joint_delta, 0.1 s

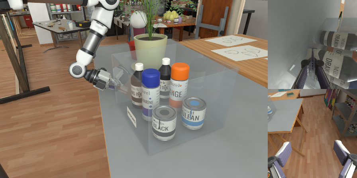R joints 122 43 104 87 -46 15, 597 -331 1005, 64 66 -38, 70 -71 -5, 96. L joints 91 63 129 -28 92 66, 337 523 850, 76 42 -50, 46 20 87, 0. Torso joints 740. Camera 713 -59 1237, -43 76 -49, 88 47 -4

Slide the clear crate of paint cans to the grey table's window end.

R499499499500499501500 L528463492524462507500
